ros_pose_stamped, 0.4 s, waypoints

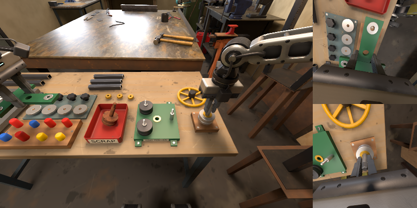R 428 -199 891, -1 0 -100, 1 -100 0, 15. L 392 392 980, 0 0 -100, -100 -1 0, 38. Base. Head 0 46. Camera 122 0 1231, 70 0 -72, 0 -100 0
right_pose: {position: {x: 0.4284, y: -0.1985, z: 0.8905}, orientation: {x: -1.000, y: -0.007, z: 0.004, w: 0.001}}
right_gripper: {position: 0.0151}
left_pose: {position: {x: 0.3915, y: 0.3916, z: 0.9804}, orientation: {x: 0.710, y: -0.704, z: -0.001, w: 0.002}}
left_gripper: {position: 0.0376}
base: {forward: 0.0000, left: 0.0000, turn_left: 0.000}
head: {pan: 0.000, tilt: 0.798}

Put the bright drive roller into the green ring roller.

right_pose: {position: {x: 0.4288, y: -0.1883, z: 0.9619}, orientation: {x: -0.999, y: -0.042, z: 0.000, w: 0.000}}
right_gripper: {position: 0.0001}
left_pose: {position: {x: 0.3904, y: 0.3918, z: 0.9831}, orientation: {x: 0.710, y: -0.704, z: -0.001, w: 0.001}}
left_gripper: {position: 0.0276}
head: {pan: 0.001, tilt: 0.795}
